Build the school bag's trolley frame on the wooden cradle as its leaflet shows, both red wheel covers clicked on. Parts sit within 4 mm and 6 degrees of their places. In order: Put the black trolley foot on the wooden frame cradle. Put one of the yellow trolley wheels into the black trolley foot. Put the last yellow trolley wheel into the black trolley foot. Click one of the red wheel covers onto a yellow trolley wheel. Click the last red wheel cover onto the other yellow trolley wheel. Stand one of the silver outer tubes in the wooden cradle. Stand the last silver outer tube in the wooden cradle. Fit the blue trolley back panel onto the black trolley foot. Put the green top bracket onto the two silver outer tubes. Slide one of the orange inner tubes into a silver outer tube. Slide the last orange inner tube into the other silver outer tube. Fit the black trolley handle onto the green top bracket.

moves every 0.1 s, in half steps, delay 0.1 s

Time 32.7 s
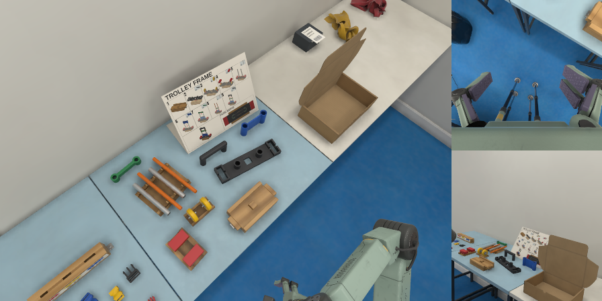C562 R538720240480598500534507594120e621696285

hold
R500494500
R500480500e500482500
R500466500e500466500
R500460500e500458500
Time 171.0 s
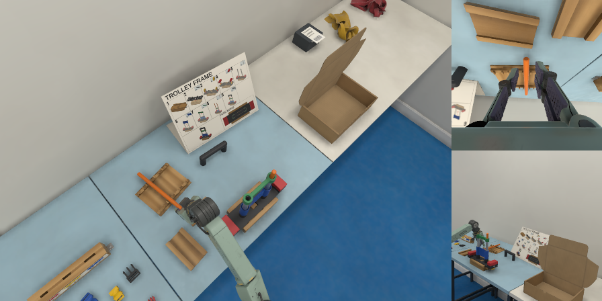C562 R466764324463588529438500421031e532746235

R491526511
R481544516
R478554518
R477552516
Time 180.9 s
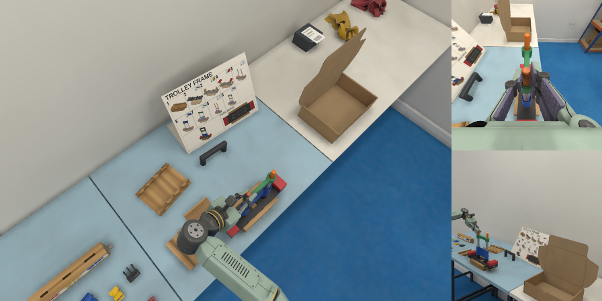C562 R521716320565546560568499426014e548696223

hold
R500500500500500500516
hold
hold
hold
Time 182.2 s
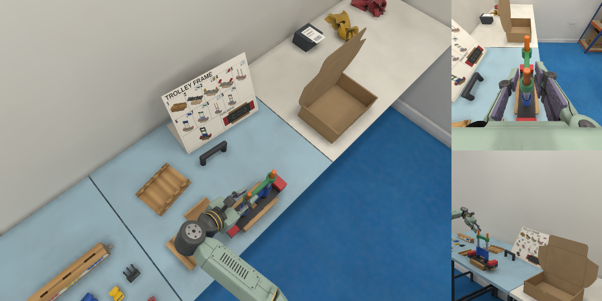C562 R519710318565546560568500426030e547693222

R451478497500498502500
R438530522498494502518
R429566539498490500500
R428576543498488500500
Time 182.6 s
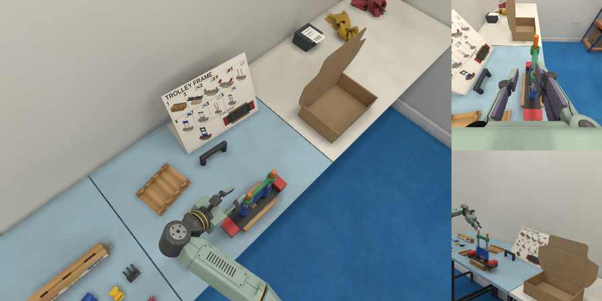C562 R507713321562548562571500429037e540694228

R431582551498486502500
R437582558500484502500
R446584566500482502500
R451584571500480502500
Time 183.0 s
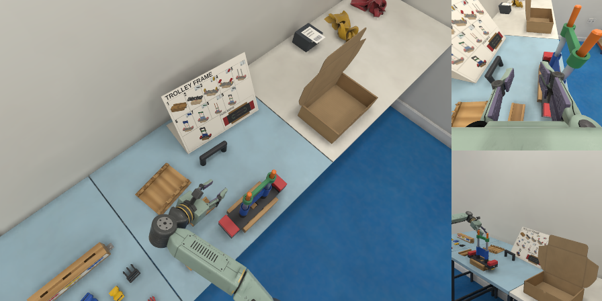C562 R493731333555549568578500437048e531704237

R457584575500480502500
R461584574502480500500
R463588574502480500500
R463586570502480500500
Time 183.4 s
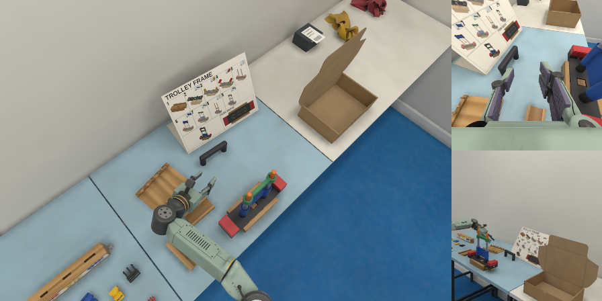C562 R484750350545549575586500448048e522715242

R464586566504480500500
R466582560504482500500
R470566545502486500500
R475550533502490500500e467516507
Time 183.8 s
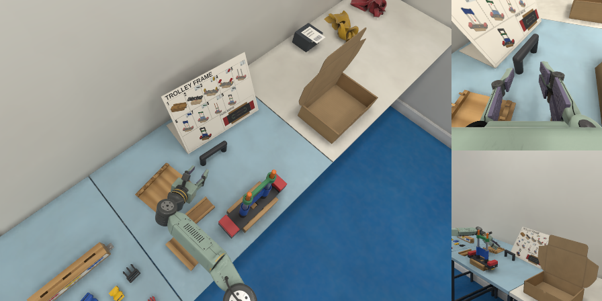C562 R476767362536548580591500459048e513725246

R486530519e475498506
R493514511e488496501
R498504504500498502500e502496498
hold
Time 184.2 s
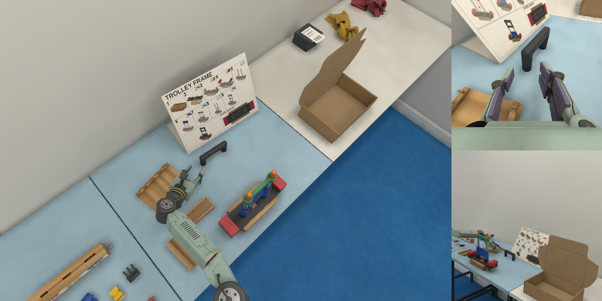C562 R474771365534547581592500461048e509725246

hold
hold
hold
hold
R505506512
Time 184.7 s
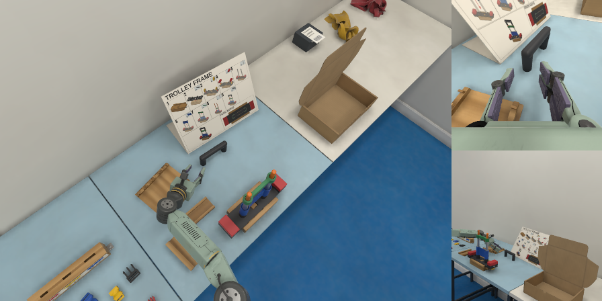C562 R474771365534547582592501462048e509725246

R510516525
R516524539
R523528548500500498500
R521528548
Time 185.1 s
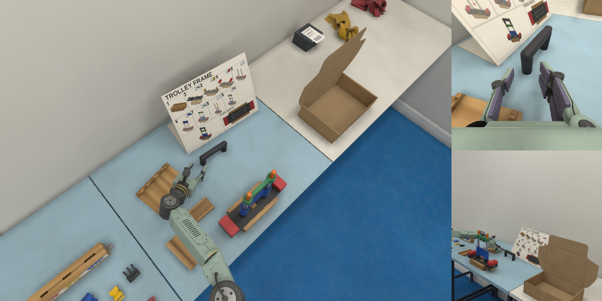C562 R477775372534547581592500461048e502729247

R516524541
R510516525
R505506512
R503502506
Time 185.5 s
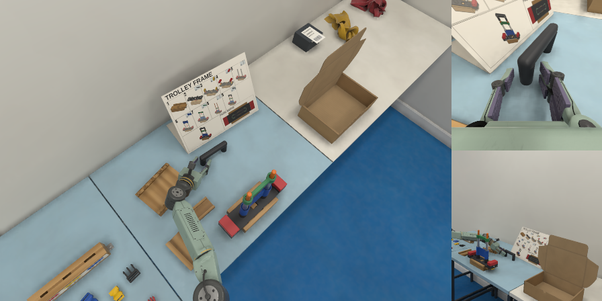C562 R480780379534547581592499461048e493733248

hold
hold
R498500500500500500467
R500500500
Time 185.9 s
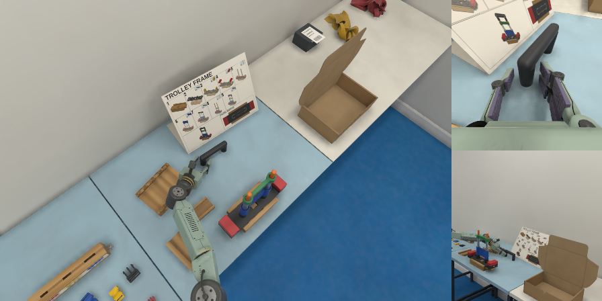C562 R481780380534547581592500461048e492733248

hold
hold
hold
hold
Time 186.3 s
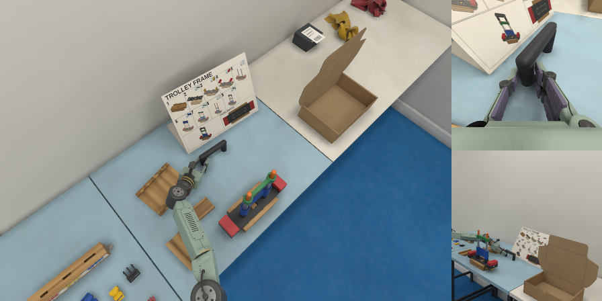C562 R481780380534547581592500461029e492733248

hold
hold
hold
hold
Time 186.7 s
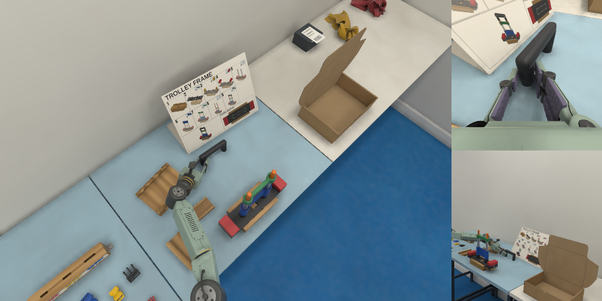C562 R481780380534547581592500461028e492733248

hold
hold
R502480496
R505454491
R516422478498506502500
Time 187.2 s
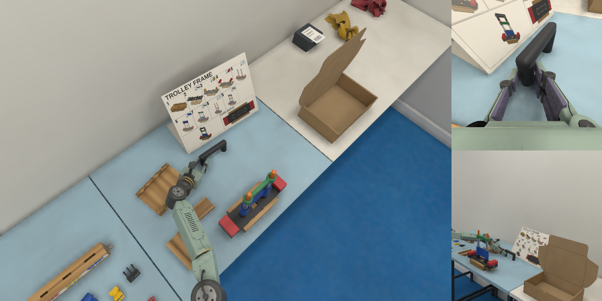C562 R480777379534547581592499461028e496730248

R525402465496512502500
R532392457496520502500
R536392452494528503500
R537388448492532503500
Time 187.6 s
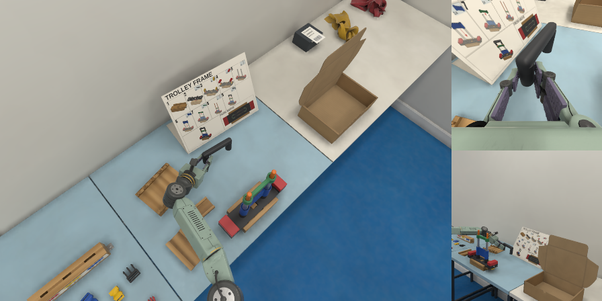C562 R486756371542549576588500452028e507717247

R537390446492532505500
R539394448492530505500
R541396448494528505500
R543394444494524505500
